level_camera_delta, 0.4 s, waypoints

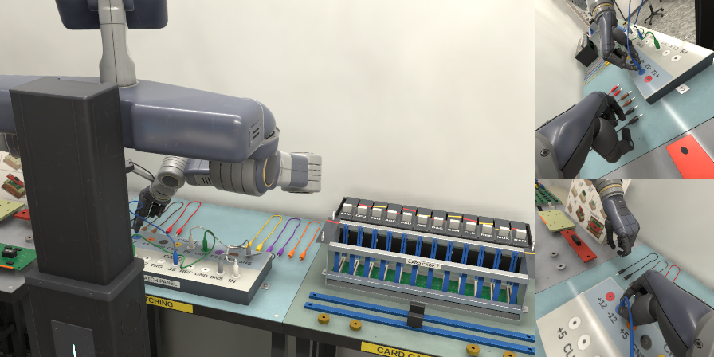R -332 710 1351, -40 91 -13, -19 6 98, 0, tips 12 39 124, 16 58 125, 6 45 63, -10 43 56, -22 42 51. L -433 714 1483, 0 100 0, -95 0 32, 6, tips 17 -32 106, 18 -62 108, 6 -44 74, -10 -40 66, -22 -40 59. Base. Camera 787, 0 39 92, 100 -1 0

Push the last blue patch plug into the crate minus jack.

R500506499500500500501t506527487i506472486m500500501r500500500l500500500 L500500500500500500499t500500500i500500500m500500500r500500500l500500500
